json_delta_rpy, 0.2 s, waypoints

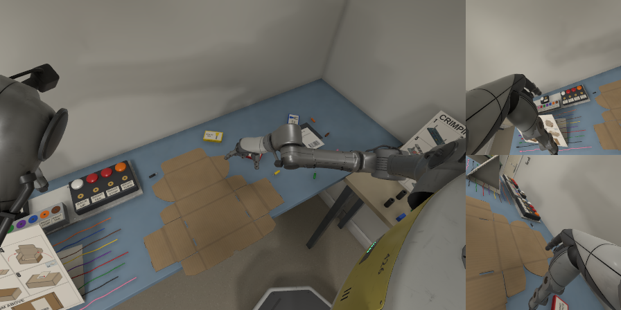R 589 -211 113, 19 10 -98, 87 44 21, 74, tips 9 -10 133, 16 112 134, 7 47 80, -10 43 71. L 621 288 598, 0 0 -100, -100 0 0, 74, tips 9 10 133, 16 -112 134, 6 -47 80, -11 -44 72. Base. Camera 224 261 927, 40 -46 -79, -74 -67 2

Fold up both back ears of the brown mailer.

{"right": {"position": {"x": 0.0, "y": 0.2, "z": -2.8}, "rotation": {"roll": -0.2, "pitch": -0.4, "yaw": 0.2}, "grip": 0.67, "thumb": {"thumb_x": 0.0, "thumb_y": 4.0, "thumb_z": 1.0}, "index": {"index_x": 0.0, "index_y": -7.0, "index_z": 2.0}, "middle": {"middle_x": -0.1, "middle_y": -0.6, "middle_z": 0.0}, "ring": {"ring_x": 0.2, "ring_y": 0.2, "ring_z": 0.3}}, "left": {"position": {"x": 3.1, "y": -7.9, "z": -20.9}, "grip": 0.68, "thumb": {"thumb_x": 1.0, "thumb_y": -4.0, "thumb_z": 1.0}, "index": {"index_x": 0.0, "index_y": 6.0, "index_z": 1.0}, "middle": {"middle_x": 0.0, "middle_y": 0.0, "middle_z": -0.1}, "ring": {"ring_x": 0.0, "ring_y": -0.1, "ring_z": 0.0}}, "base": {"forward": 0.3, "left": 0.0, "turn_left": 0.0}}
